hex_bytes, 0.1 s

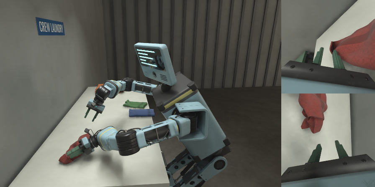R -359 535 1191, -51 86 -3, -86 -51 -5, 45. L -405 634 916, -87 34 -35, 11 83 54, 30. Base. Camera 1489, -1 29 96, 100 2 0

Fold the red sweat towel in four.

80080080080080080096E8257F27FF800800800B93800800800
